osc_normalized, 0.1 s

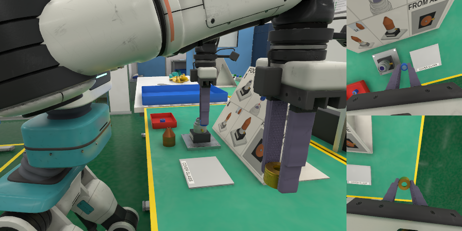R 517 -370 957, 0 1 -100, 7 -100 -1, 39. L 459 12 921, 1 0 -100, 0 -100 0, 23. Base. Camera 361 -658 1139, 0 96 -29, 100 0 -1

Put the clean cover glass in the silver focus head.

[0.000, 0.000, 0.000, 0.000, 0.000, 0.000, 0.61, -0.007, 0.125, 0.048, 0.000, 0.000, 0.000, 0.73, 0.000, 0.000, 0.000]
